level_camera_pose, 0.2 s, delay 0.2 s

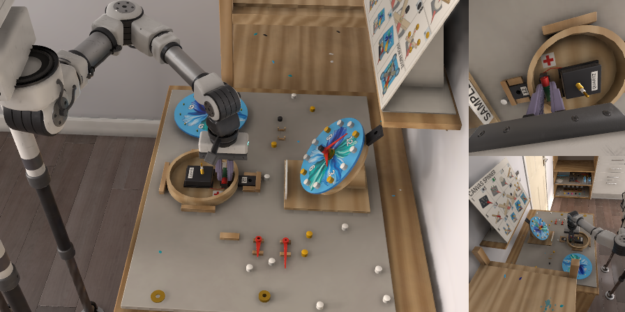R -36 1051 1014, 0 100 0, -100 0 7, 13. Base. Camera 1089, -1 70 72, 100 1 0
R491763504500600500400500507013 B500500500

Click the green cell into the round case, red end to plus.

R491763504500600500400500507028
